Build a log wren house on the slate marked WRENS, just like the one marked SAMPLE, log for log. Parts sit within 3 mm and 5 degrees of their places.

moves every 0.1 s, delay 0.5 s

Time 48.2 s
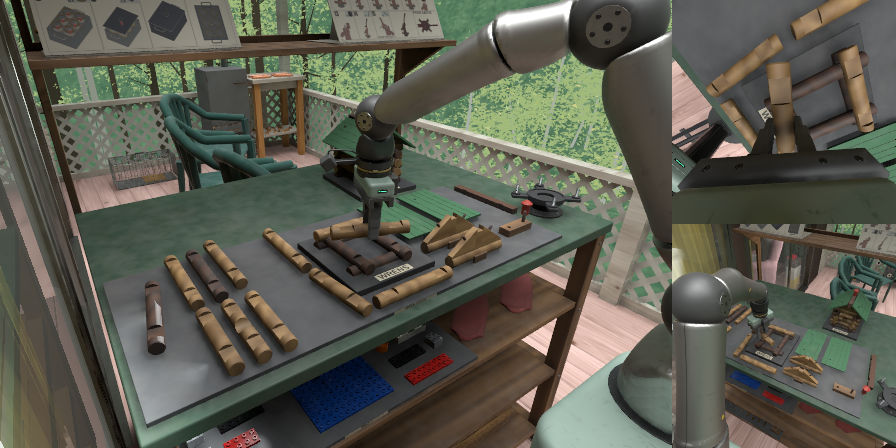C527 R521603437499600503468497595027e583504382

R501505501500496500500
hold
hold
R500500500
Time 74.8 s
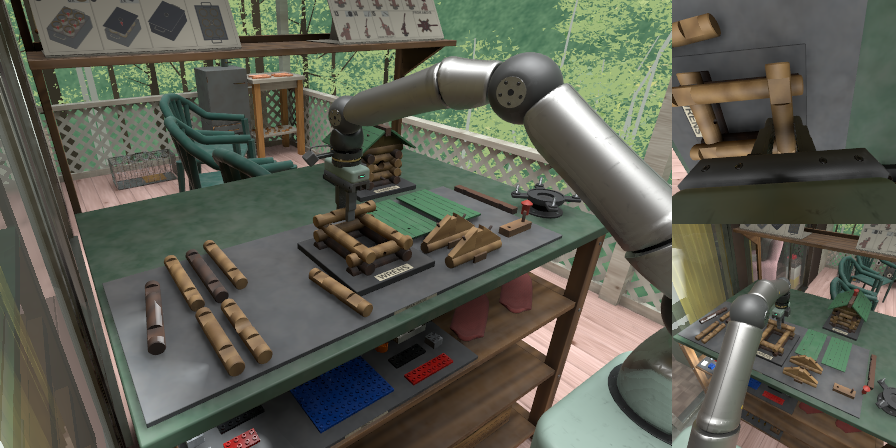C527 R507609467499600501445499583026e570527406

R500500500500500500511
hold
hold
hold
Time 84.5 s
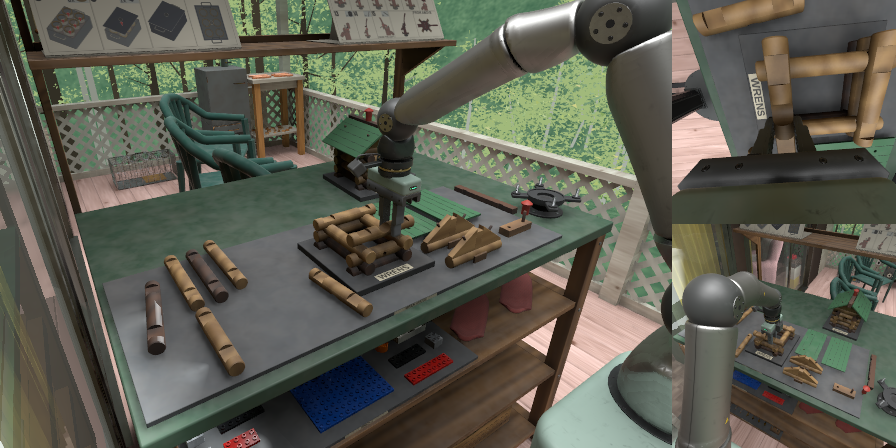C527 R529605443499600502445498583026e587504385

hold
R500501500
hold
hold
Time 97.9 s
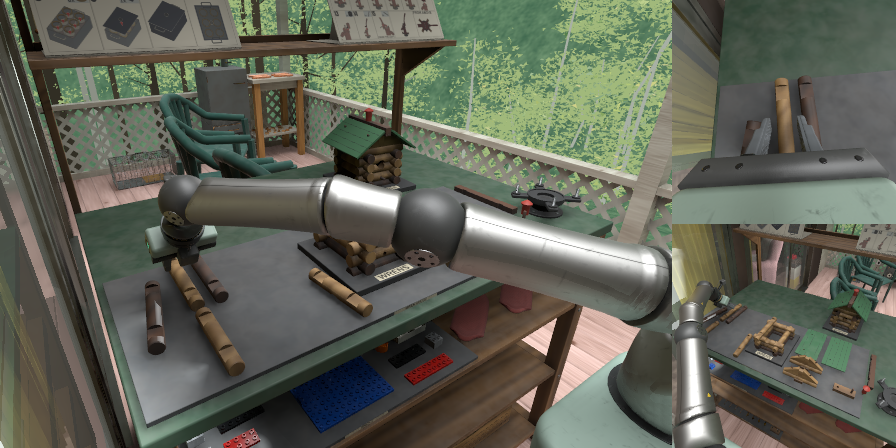C527 R425612424466579551583500555037e531563366

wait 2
R500507500
R500514500500500500497
R500520500
R500521499
R500519499
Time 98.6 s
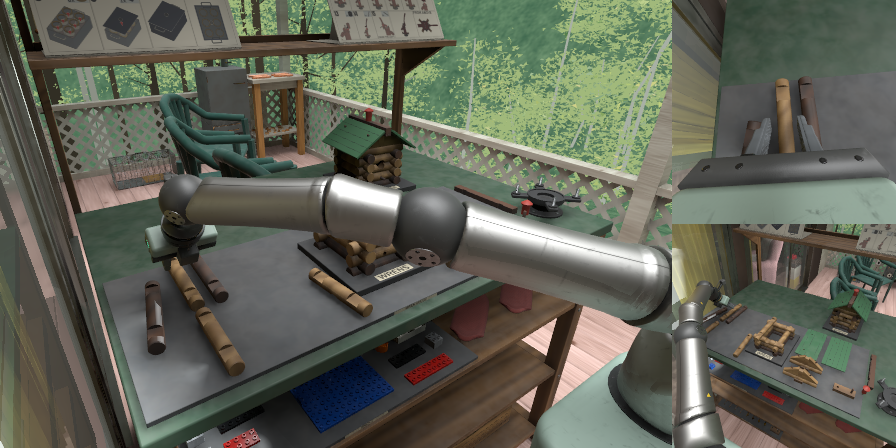C527 R425612424466579551583500556037e531562366

R500513500
R500507501
hold
R500500500
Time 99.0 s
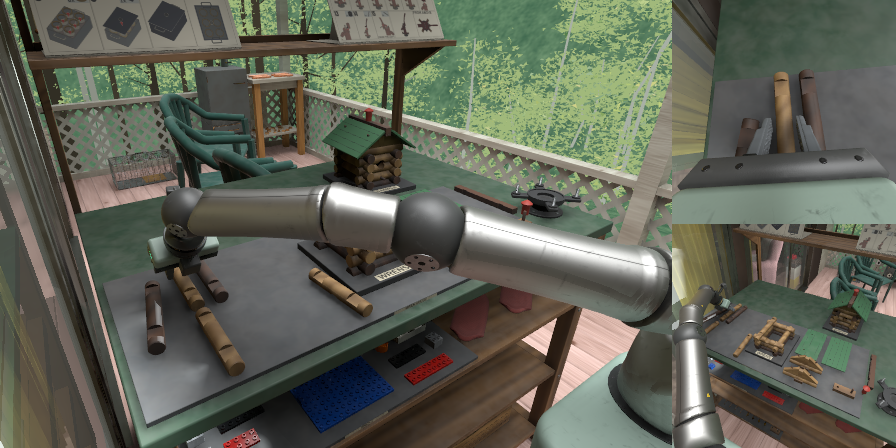C527 R425620424466579551583500555034e530564364

R500500500500500500484
R500500500
hold
hold
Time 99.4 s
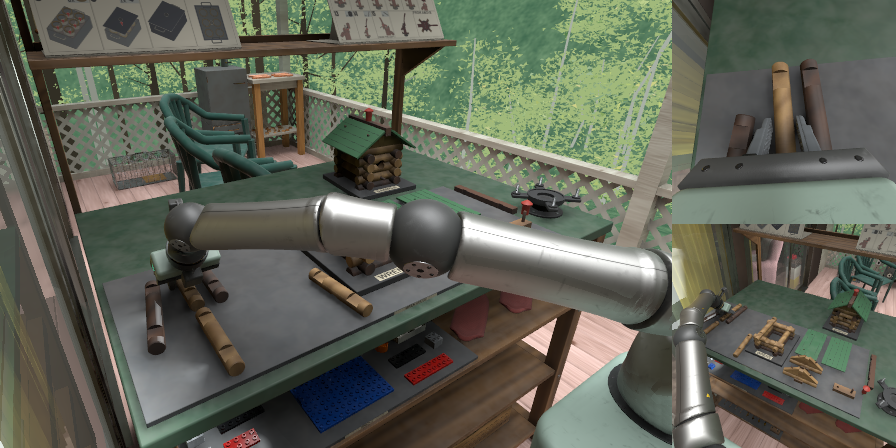C527 R425623424466579551583500555034e530566364

hold
hold
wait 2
R500492500
R501484500
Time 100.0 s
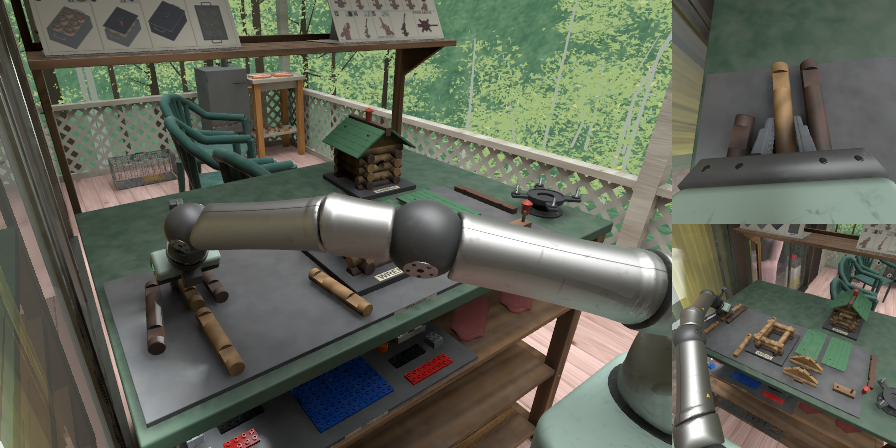C527 R425623424466579551583500555026e530566364

R505477501
R511475504
R522478508
R533483513e516455484
R541486515
R545487516
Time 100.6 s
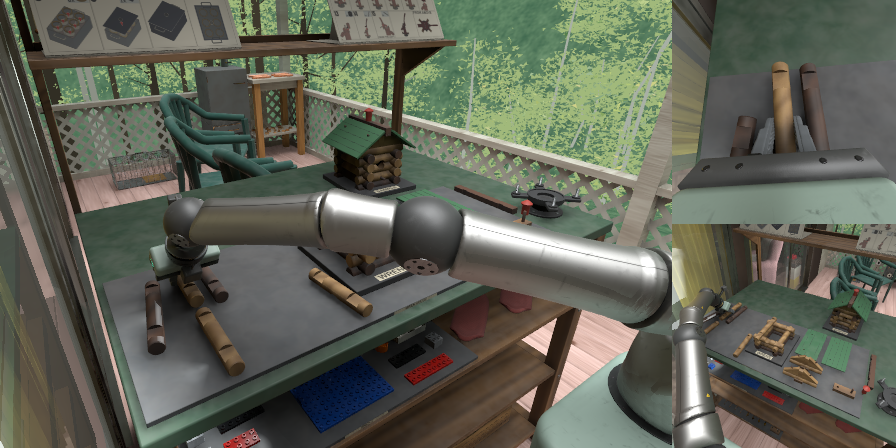C527 R425619424466579551583500556026e531562364

R547486517
R547486517500501499500
R547487517
R547487517
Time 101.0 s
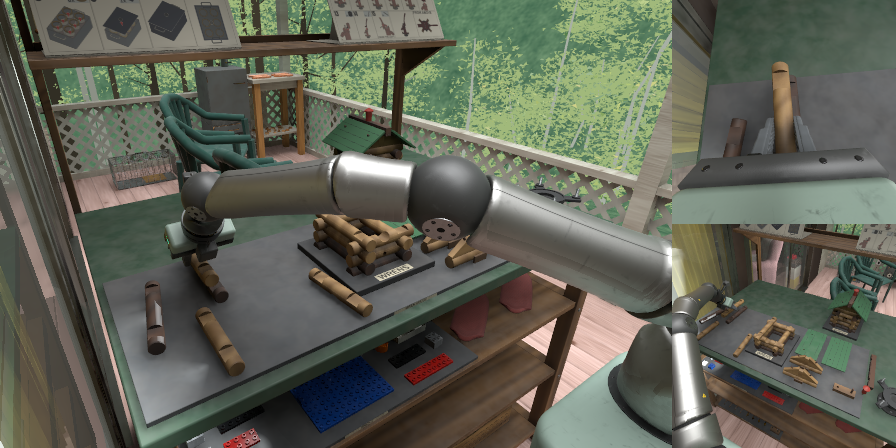C527 R436610428465579551583500556026e538543358

R547487517
R546487517
R546487518
R547487518
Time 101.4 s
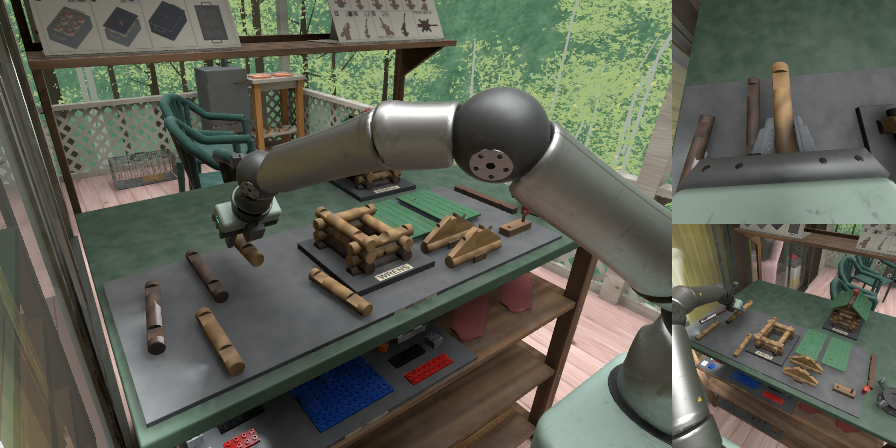C527 R460603436466579552583500555026e549525357

R546487517
R546486517500500499500
R547486517
R546488517
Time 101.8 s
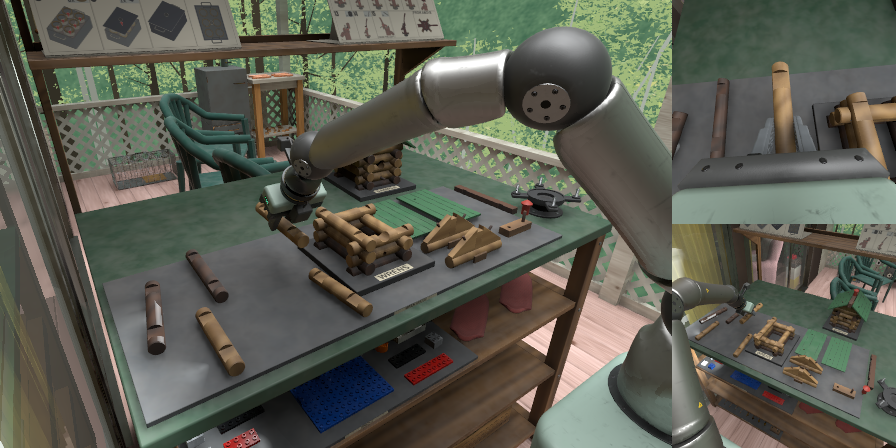C527 R478598443466579552583500555026e562513360

R545494517
R542503516
R537514514
R530522512
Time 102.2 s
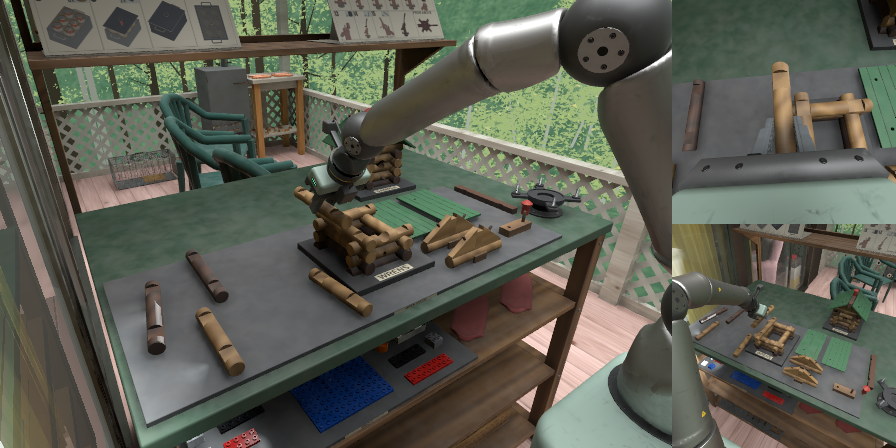C527 R501591452466579552583499555026e577503363

R520522508
R512517504
R505509502
hold
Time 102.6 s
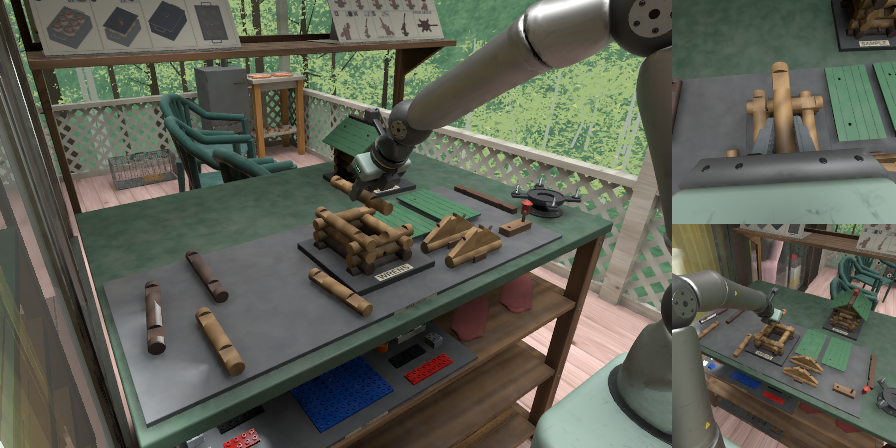C527 R518591458466579552583499555026e588499368

R500500500
hold
hold
hold
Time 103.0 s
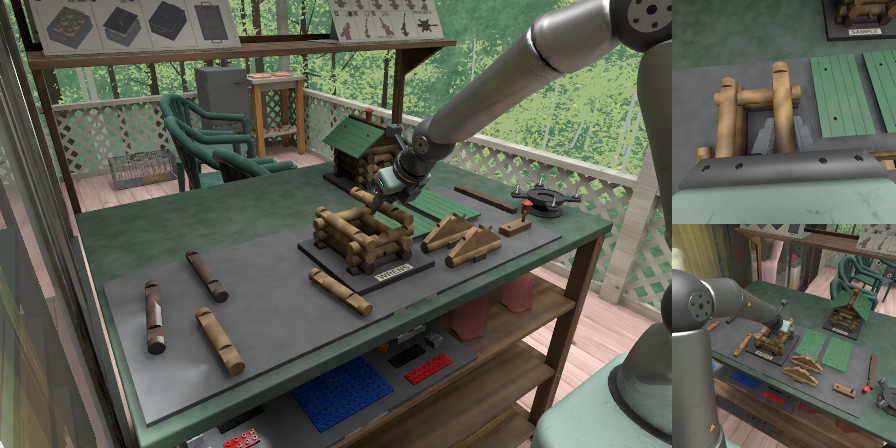C527 R526599461467579552583499555026e589499372

hold
R500503500
R500507500
R500509500500500501500
R500508500
R500507500
R500506500
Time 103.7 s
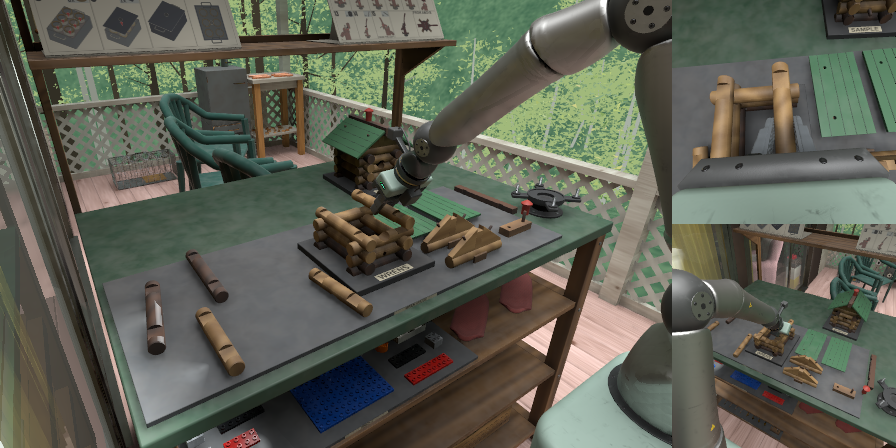C527 R526600461467579552583499555026e588499372

R500504500
hold
hold
hold
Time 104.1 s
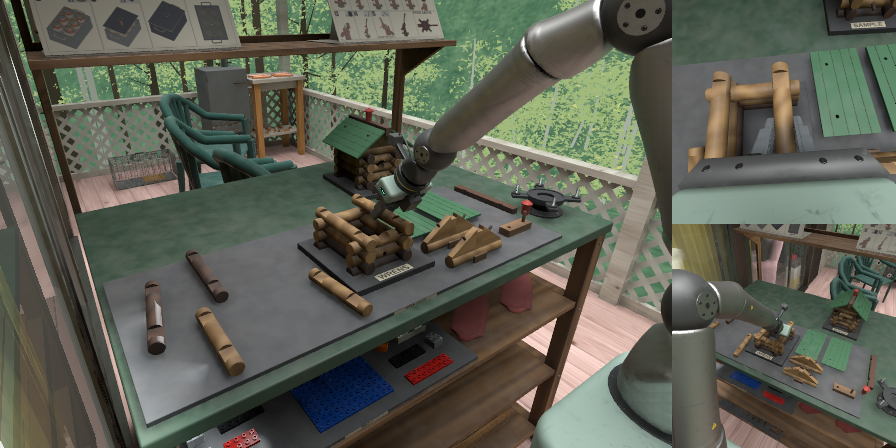C527 R526603461466579552583500555026e587500374

R500500500500500500510
R500500500500500500508
hold
hold
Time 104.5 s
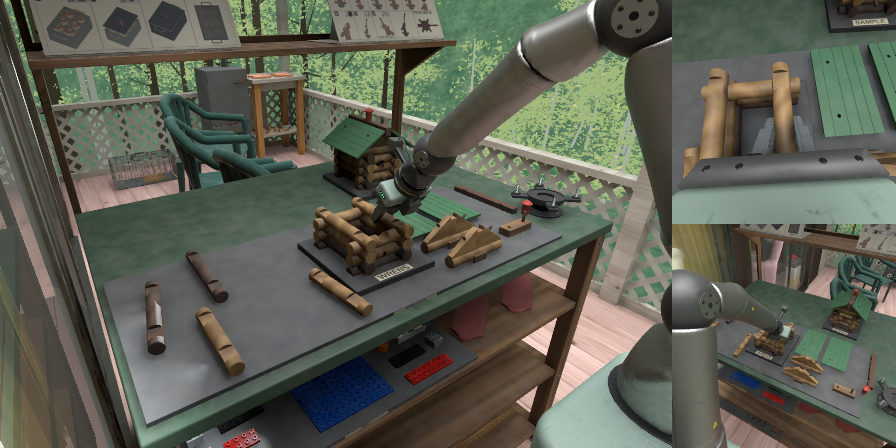C527 R526605461466579552583500555026e587501374

hold
hold
R500492500
R500483499
R497478495500500499500
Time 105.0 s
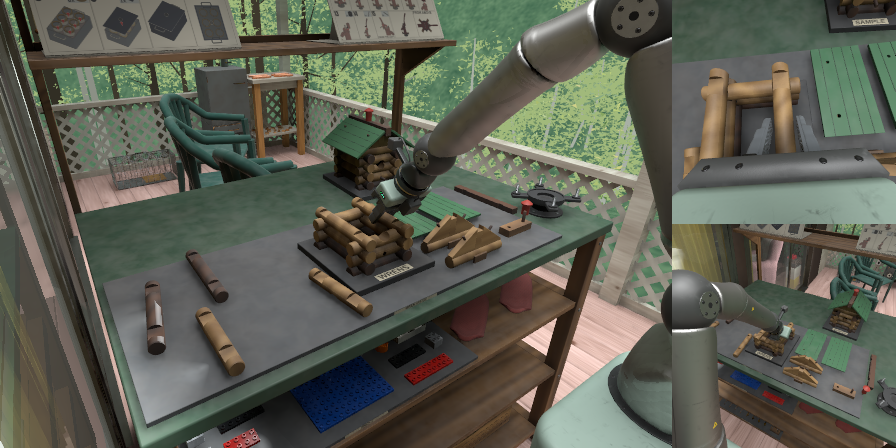C527 R526605461466579552583500555034e587501374

R492479491499500498500
R482486482496500498500
R475494474494500497500
R469498466493500495500
R465499462493500495500
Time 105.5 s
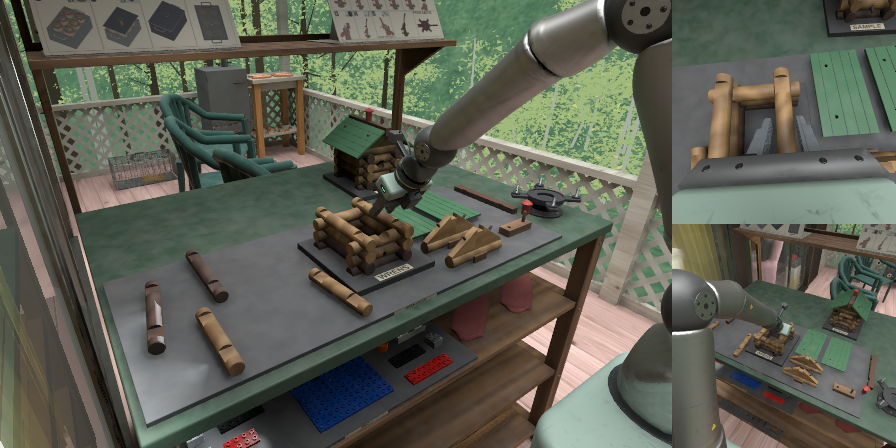C527 R525598460467579551583499555034e589499371

R464500461493500495500
R464501460492500495500
R464502460492500495500
R464503461492500495503
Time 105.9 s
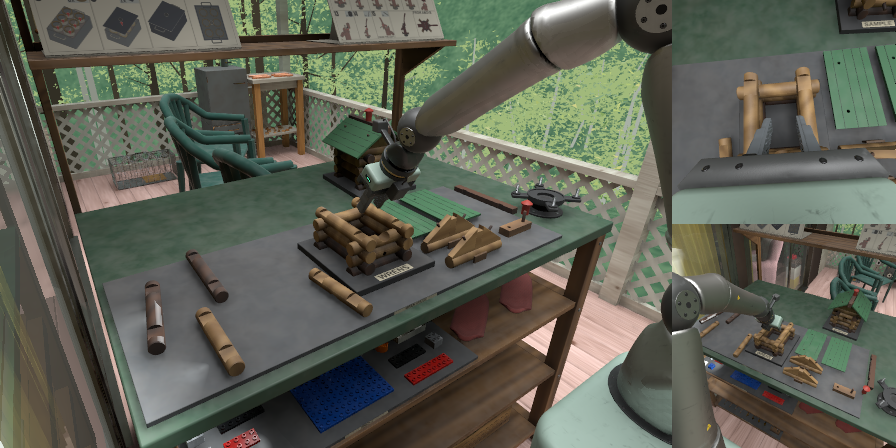C527 R513595447471585544583500555034e585499365

R464506461492500495500e474514492
R465508461492500495500e473517492
R465510460492500495500
R465512461492500495500
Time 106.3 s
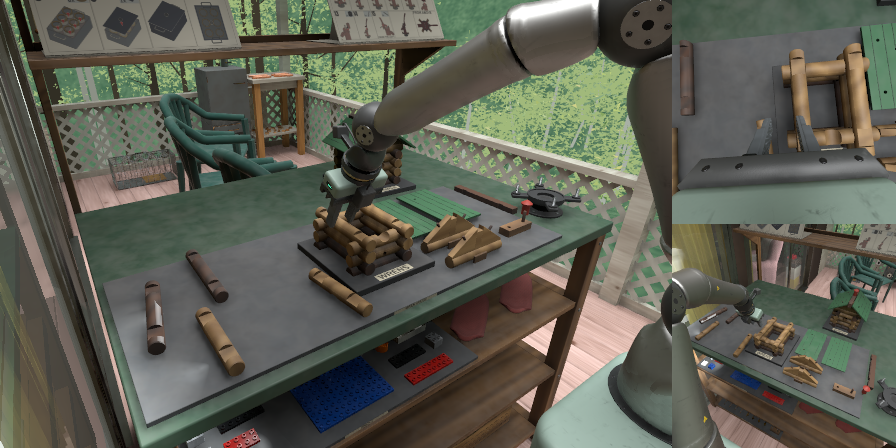C527 R497595429478592533583499555034e577503361

R465514462492499495500
R466516462492500495500
R466517463492500495500
R466519463492500495500
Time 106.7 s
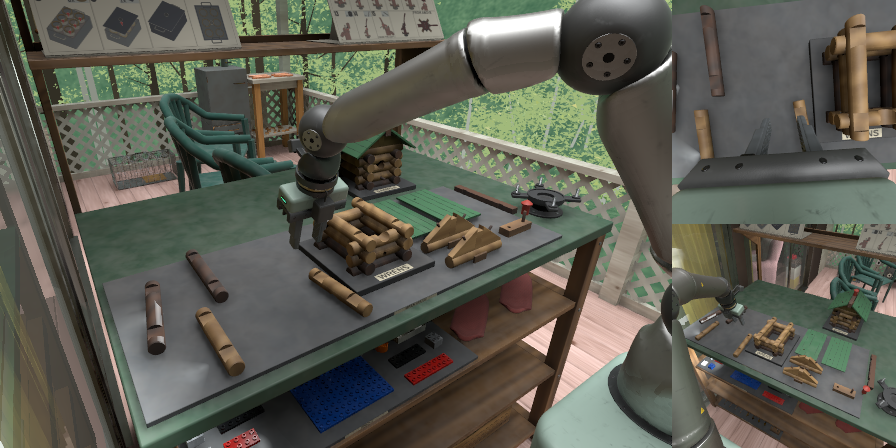C527 R483598414485596523583499555037e566510358

R468519464492500496500
R470518466493500496500
R477513474494500497500
R485509484496500498500
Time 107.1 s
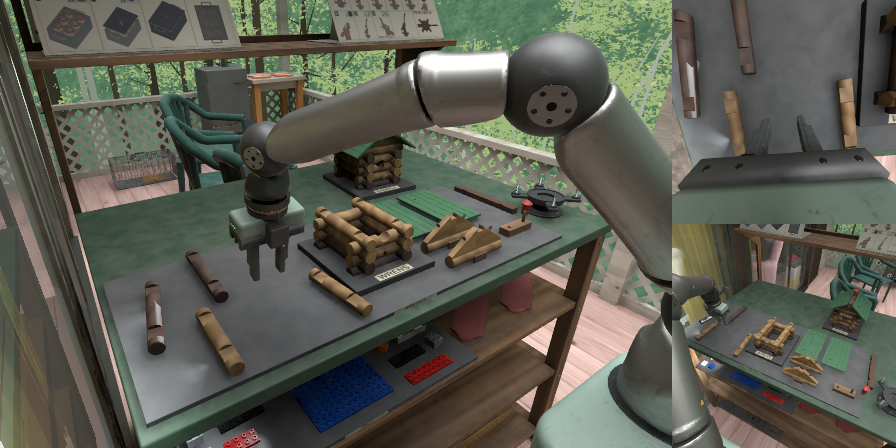C527 R466606395494599510583499555037e553522357

R493504492
hold
hold
hold
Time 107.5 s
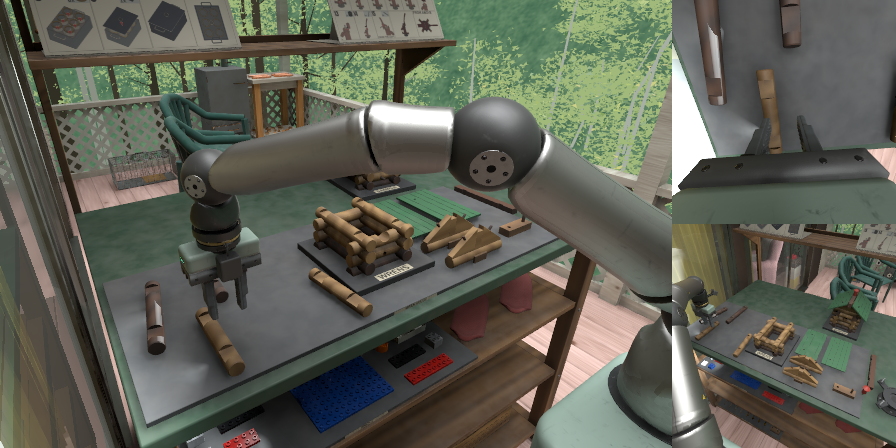C527 R455613382500600500583500555037e541537358

hold
hold
hold
R500506501
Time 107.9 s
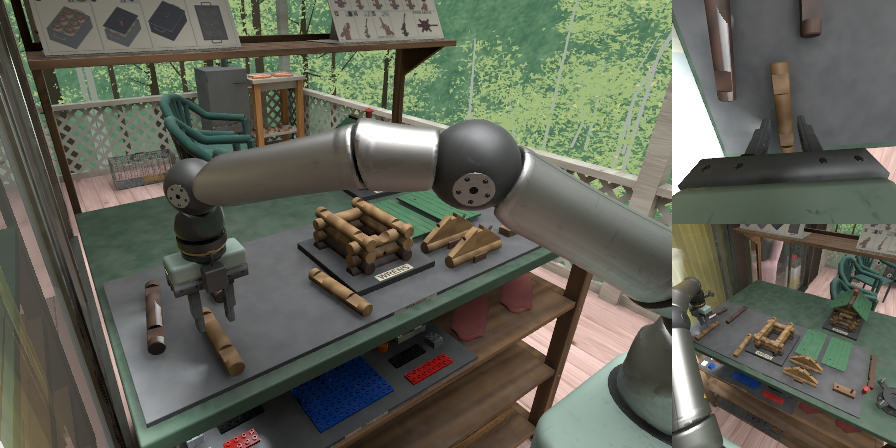C527 R454614380501600500583500555037e540539358

R500513501
R499519500499499500500
R499520500
R500517501
R500513500
R500507499
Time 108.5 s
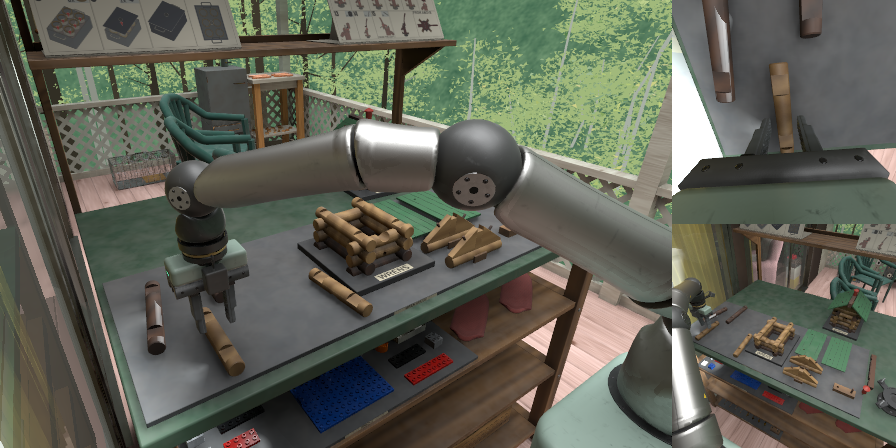C527 R454616381501600500583500555037e539540358

hold
R500499500
R500500500500500500481
R500500500
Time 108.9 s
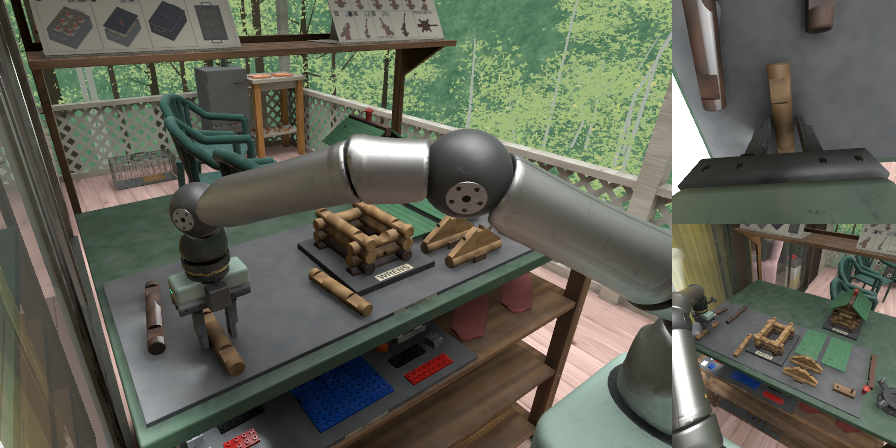C527 R453624381501600499583500556037e538543358

hold
hold
hold
hold
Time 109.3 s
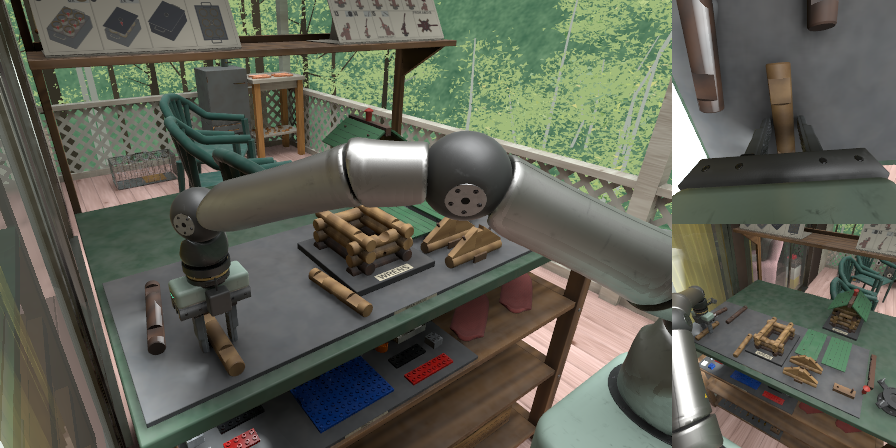C527 R453624381500600499583500556027e538543358

R500492500
R501483501
R503476505500498500500
R506474510500496500500
R512475519500492500500
R518479528500487499500
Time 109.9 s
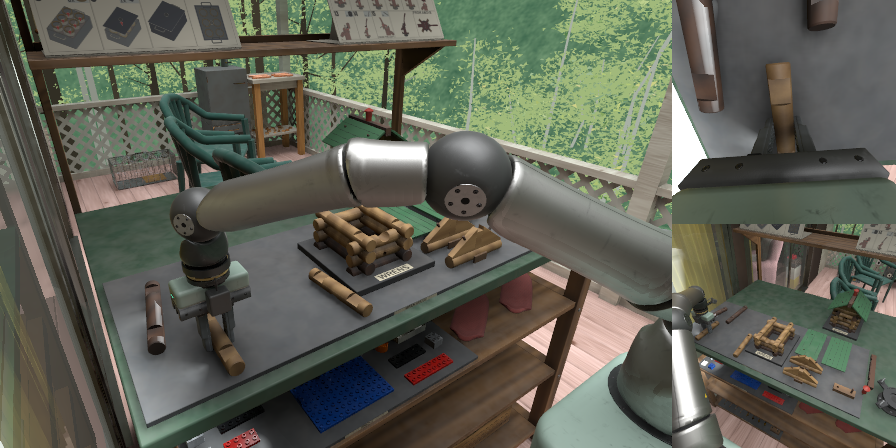C527 R453623381501600499583500556026e538542358

R522480536501484499500e514481512
R524480539501483500500e516480513
R525479539500483500500
R525480540500482500500
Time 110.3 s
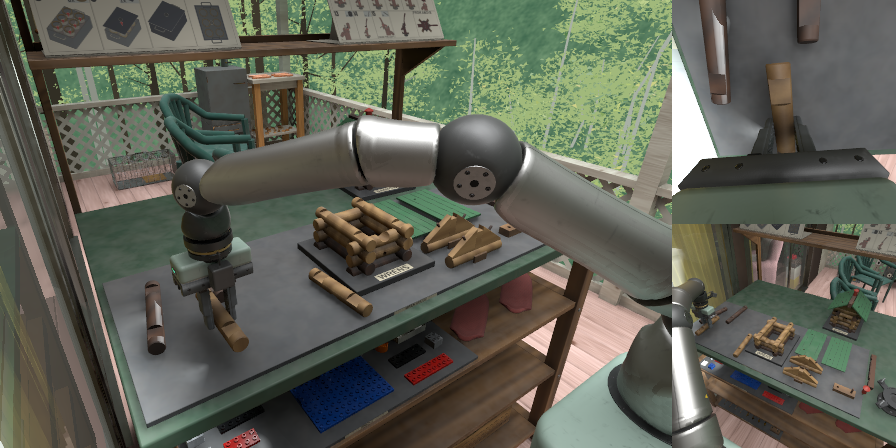C527 R457611387500600499577500564026e542536361

R524479540501482500500
R524479540501482499500
R524480539500483499500
R525480540500483500500
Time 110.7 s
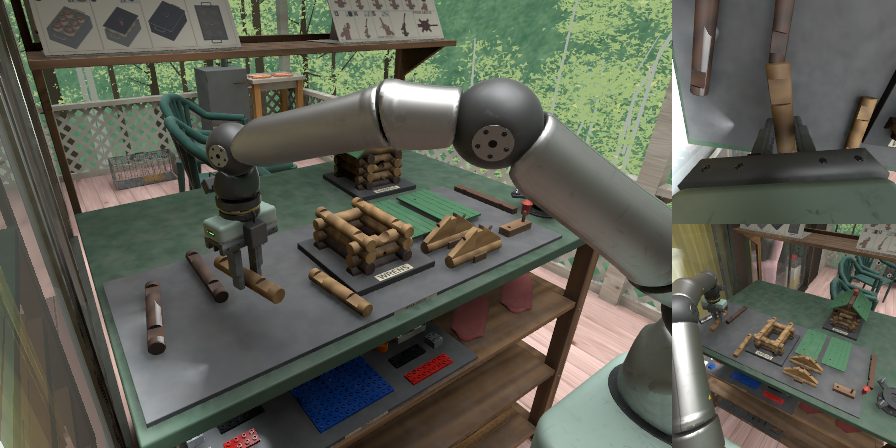C527 R467603402501600500561500580026e548528367

R525479540501482500500
R525479540501482500500
R524479539500482500500
R524480539500483500500
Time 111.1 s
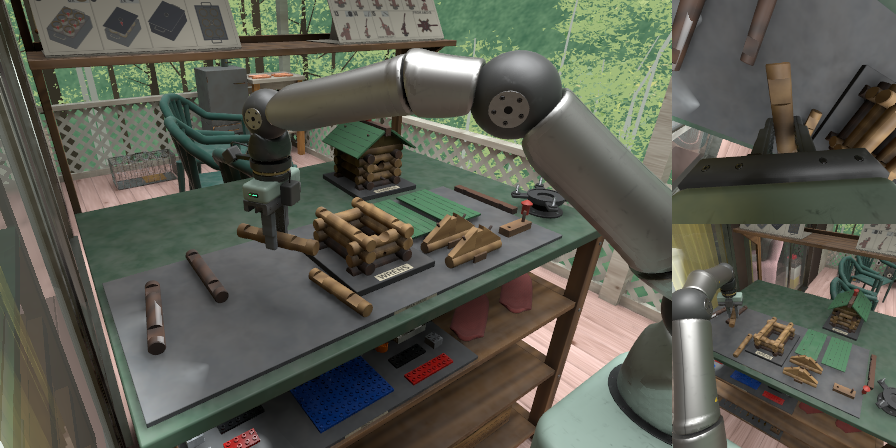C527 R477594420501600500536499593026e556522376

R524484538501483500500
R523489536501482500500
R520496533500482500500
R517504530500482500500
